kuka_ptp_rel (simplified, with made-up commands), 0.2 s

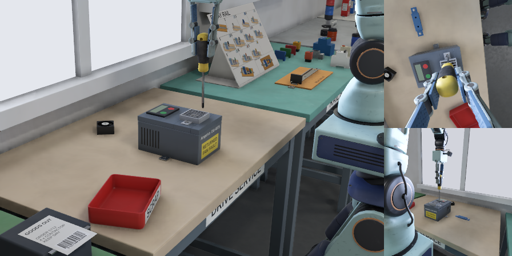R joints -15 7 2 102 0 71 101, 432 124 288, -1 0 -100, -99 -10 1, 31. Torso joints 380. Base. Camera -253 1296 593, 48 -80 -36, -85 -53 3

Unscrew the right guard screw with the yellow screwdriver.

PTP_REL {A1 0.06, A2 0.12, A3 -0.03, A4 0.45, A5 -0.01, A6 -0.56, A7 -0.08}
GRIP(22.3)
